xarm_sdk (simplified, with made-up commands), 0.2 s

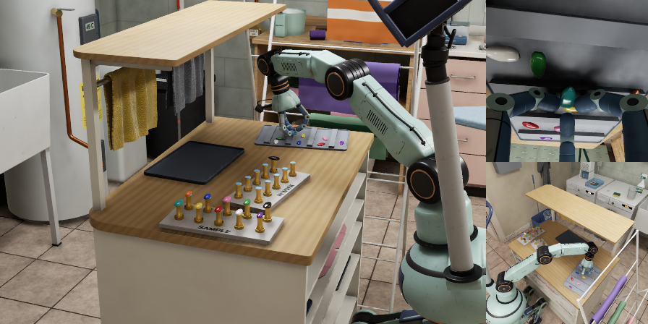R 449 -386 870, -32 -7 -95, -27 -95 16, 17, tips 0 -18 132, 14 10 132, -12 7 130. Base. Camera -60 1735 1600, 29 -89 -36, -95 -31 0
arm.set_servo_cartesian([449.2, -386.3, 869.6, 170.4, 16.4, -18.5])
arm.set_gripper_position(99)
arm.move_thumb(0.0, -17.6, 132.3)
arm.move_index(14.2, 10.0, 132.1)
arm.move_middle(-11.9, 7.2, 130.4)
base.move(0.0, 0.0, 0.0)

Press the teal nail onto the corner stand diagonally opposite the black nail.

arm.set_servo_cartesian([448.6, -380.3, 881.1, 170.4, 16.4, -18.5])
arm.set_gripper_position(13)
arm.move_thumb(0.0, -15.7, 130.9)
arm.move_index(11.9, 6.8, 130.1)
arm.move_middle(-11.6, 7.1, 130.2)
